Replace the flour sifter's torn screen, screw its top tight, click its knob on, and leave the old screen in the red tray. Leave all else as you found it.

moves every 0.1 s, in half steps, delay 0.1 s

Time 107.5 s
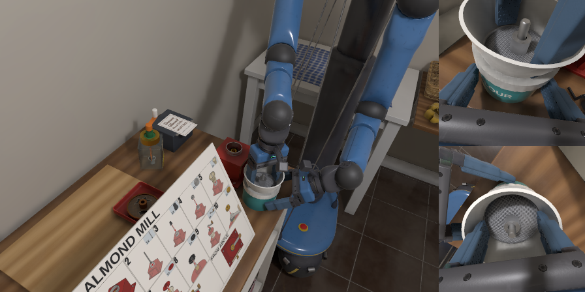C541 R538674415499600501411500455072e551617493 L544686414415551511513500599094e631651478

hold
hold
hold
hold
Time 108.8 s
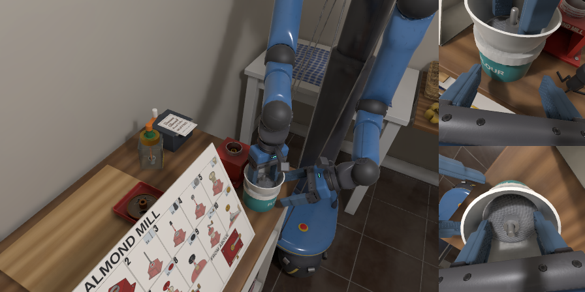C541 R538674415499600500410500457062e552617494 L558682418416552513515500599073e635650486

R499504502501500498492 L525462590497518487500
L498456595497518487500
R499502502500500500490 L481452588497518487500
L478460564499516489500
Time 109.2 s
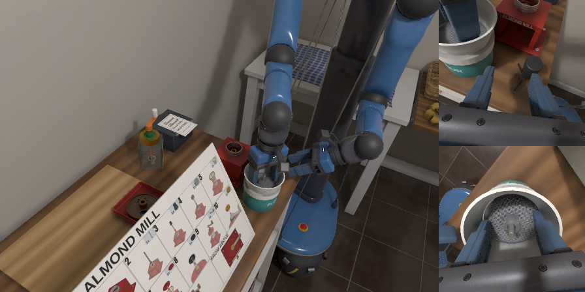C541 R538674415500600500410500457054e552617494 L559672438424561522527500596052e640649495

L482472541500510494500
L490484520
L496494507500502500500
L499500502
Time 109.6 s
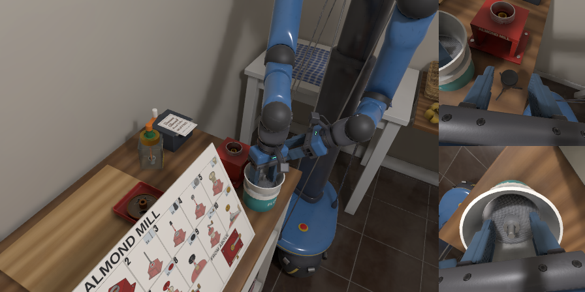C541 R538674415500600500410500457052e552617494 L557668443426563525532499595052e642649495

hold
hold
R500500500500500500503
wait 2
R500472500 L491516504
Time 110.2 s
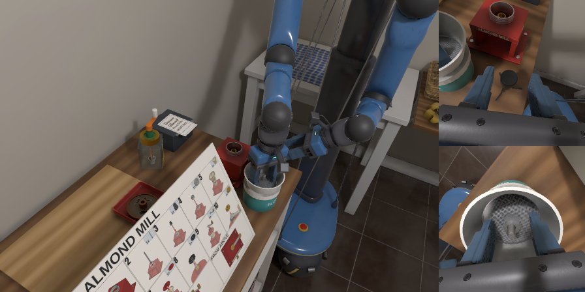C541 R538674415500600500410500457055e552617494 L557668443426563525532499595052e642649495

R499444502498502499500 L479532507
R499434512494504498500 L477538508
R498442531489504495500 L479538507
R498460551482506491500 L481532507
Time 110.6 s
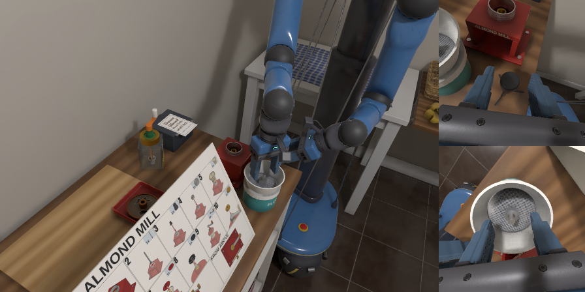C541 R538663417501600497409500458055e551622497 L553675445426563525532499595052e642649494

R497480570476510489500 L484526506498500499500
R496488580472512488500 L488520505498500499460
R500490587466514486500 L495508503500500500460
R505492593461514485500 L500502500500500500460
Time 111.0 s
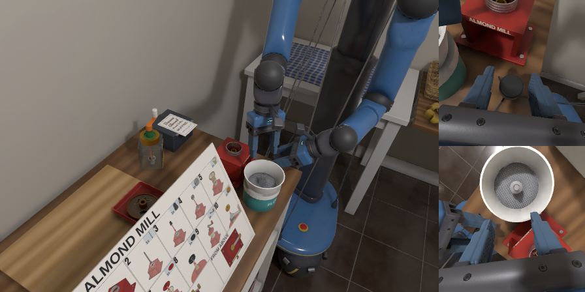C541 R538658432508597476406499465055e551638519 L550681446427563525532500595052e643649493

R515496594452516485500
R526500592448516485500 L500498500500500500460
R534504586448514485500 L499498502
R537506577447514487500
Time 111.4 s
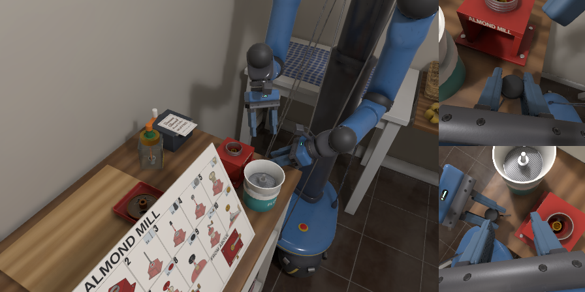C541 R542657453513580442403499477055e560650557 L550681445427563525532500595030e643649493

R533504561455512489500
R524504546467508493500
R514504525480506497500 L501500498
R504502507
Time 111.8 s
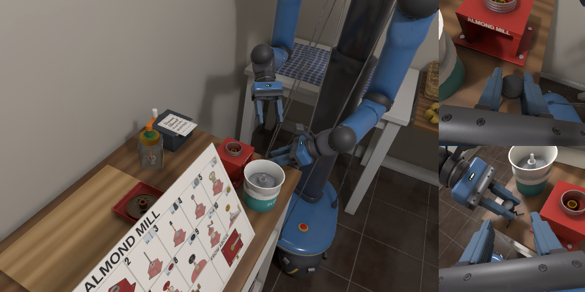C541 R548658465513559420401500484055e571648582 L550681446427563525532500595030e643649493

R500500500498500499500
hold
hold
hold
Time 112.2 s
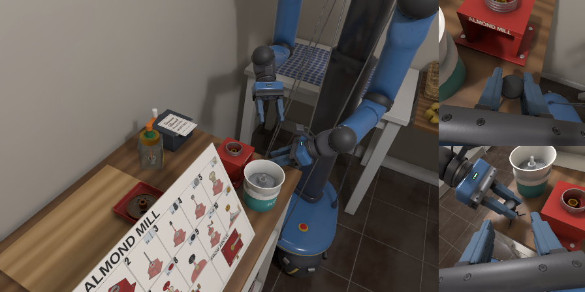C541 R548658465512557419401500485055e572648583 L550681445427563525532500595030e643649493

hold
hold
hold
hold
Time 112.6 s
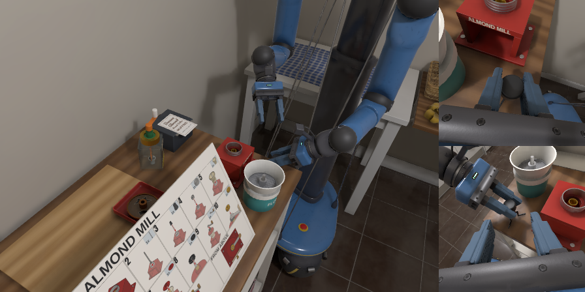C541 R548658465512557419401500485055e572648583 L550681446427563525532500595030e643649493

L500474500
R501500502 L499446498
L494422492500496500500
L490408485500490500500
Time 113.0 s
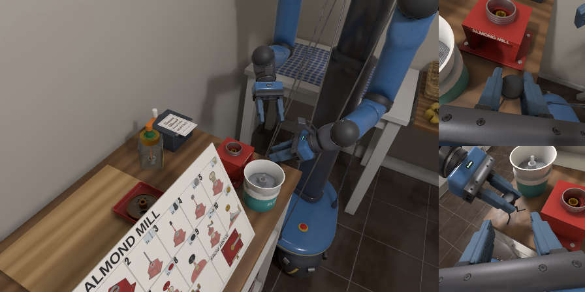C541 R548658466512557419401500485055e572648583 L549670445426563524531500595030e641650491

L484404475500482500500
L477408462499476502500
L475430449499472502500
L471456440500468500500
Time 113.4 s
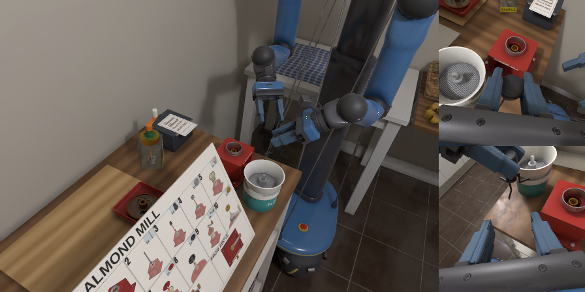C541 R548658466512557419401500485055e572648583 L545651436423563511514500599030e636651484

L465480426500462500500
L461498416500460500500
L466506430499466502500
L476506454499476502500
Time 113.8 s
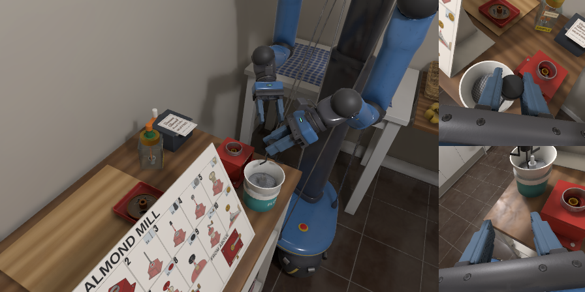C541 R548658466512557419401500485055e572648583 L537649420423563490486499599030e630650478

L489504478498488499500
L498502493
hold
hold
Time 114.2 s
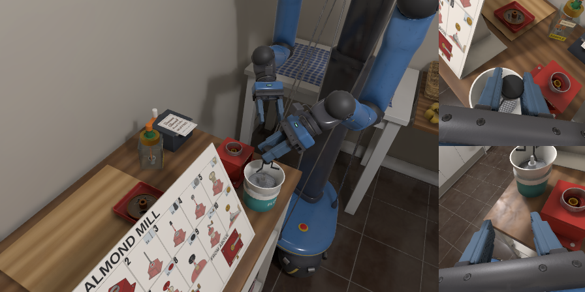C541 R548658466512557419401500485055e572648583 L535650417424563485481500598030e629650477

hold
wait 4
L497508489
L494520477
L494532484
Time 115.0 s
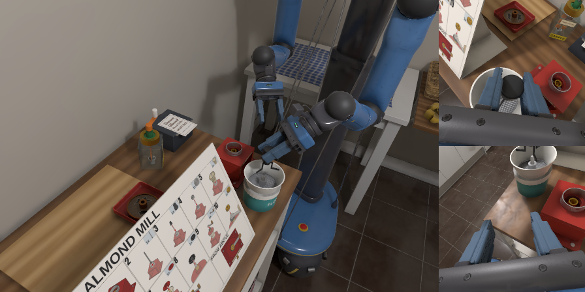C541 R548658466512557419401500485055e572648583 L535651416424563485481500598030e628650476

L500542494
L502542501
L501538502
L500534500
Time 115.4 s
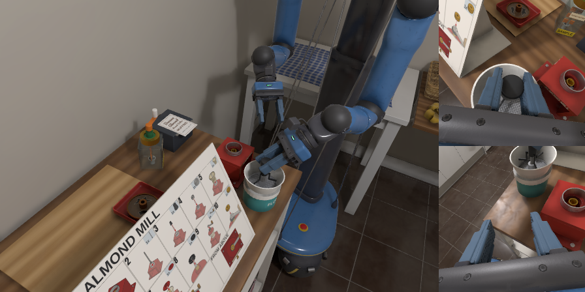C541 R548658466512557419401500485055e572648583 L534660414424563485481500598030e630651478

L500532500
L500526500
L502530501
L502532501
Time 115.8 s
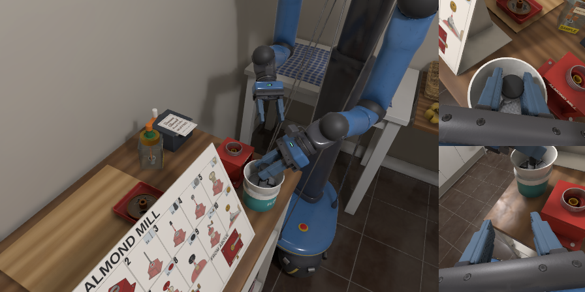C541 R549658466512557419401500485055e572648583 L534664414422561485481501598030e631650479

L500532500504500495500
hold
hold
L499518502
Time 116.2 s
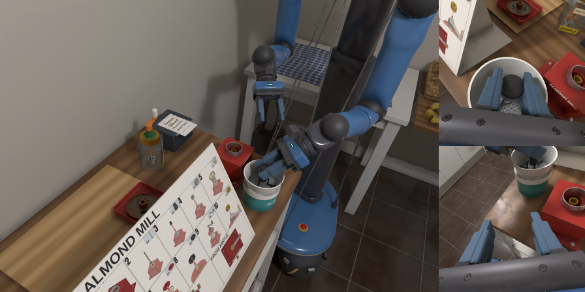C541 R549658466512557419401500485055e572648583 L534664414422561485481501598030e631651479

R497500495 L499504502
L499496502
L499490502
L499488502
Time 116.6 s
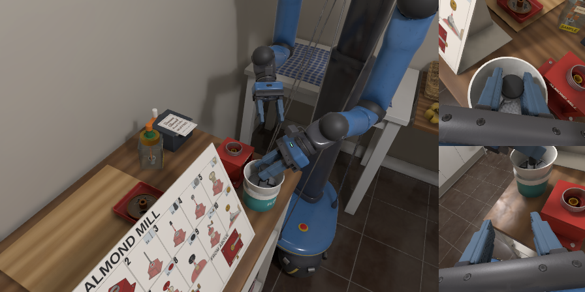C541 R548658465512557419401500485055e572648583 L534664414424563485481500598030e631651479

hold
hold
hold
L501476498
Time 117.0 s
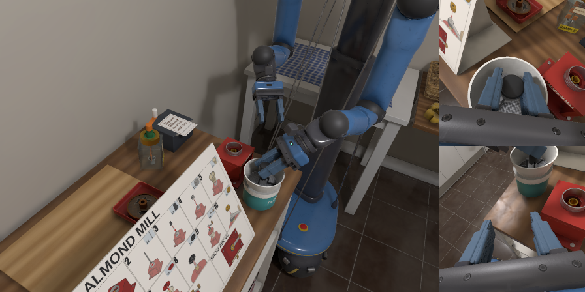C541 R548658466512557419401500485055e572648583 L534663414424563486481500598030e631651478

L502454501
L505440504
L512434508500498500500
L525434515500494500500
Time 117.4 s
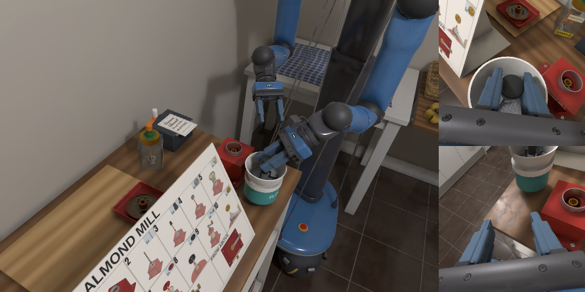C541 R548658465512557419401500485055e572648583 L535652415424563485481500598030e628650476

L535438522499494502500
L544442529499492502500
L549450532500492500500
L542460528500494500500
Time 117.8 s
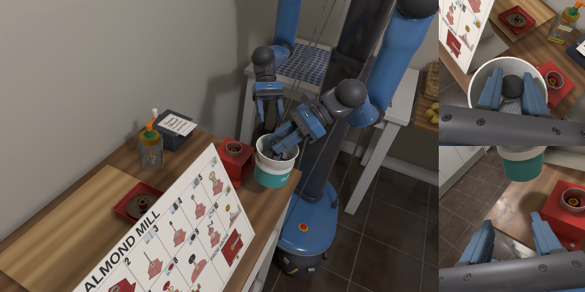C541 R548658465512557419401500485055e572648583 L544639420425563481475500597030e631651479

L529472521500494500500
L516486511
hold
hold
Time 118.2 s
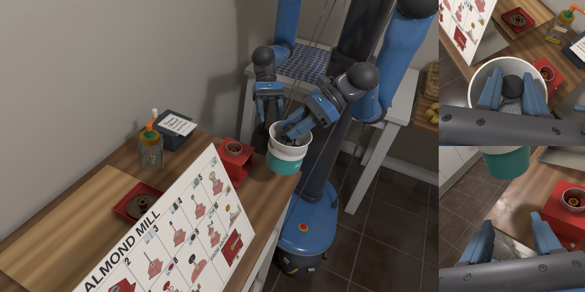C541 R548658466512557419401500485055e572648583 L549634423426563478472500596030e632651480

hold
hold
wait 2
B500500499
B501499498
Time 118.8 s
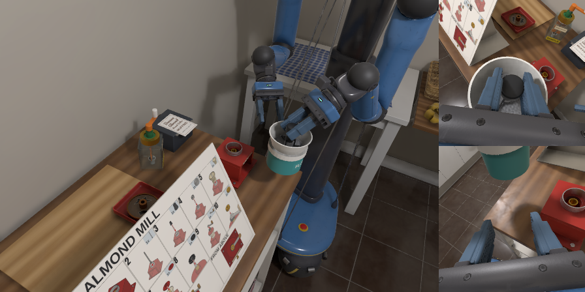C541 R548658465512557419401500485055e572648583 L549635423426563479472500596030e632651480

B501499498
L499498502 B501499497
B501498496
B502498496
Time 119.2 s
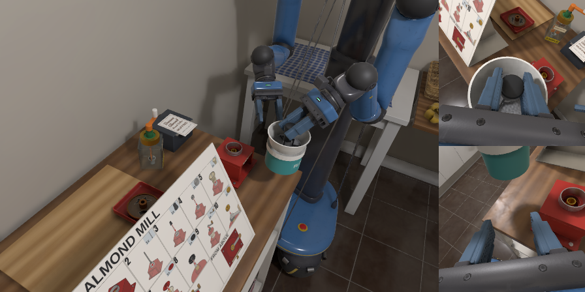C541 R547658466512557419401500486055e572648584 L547635424425563479473500596030e631651480

B502498496
B502498495
B502497494
B502497494
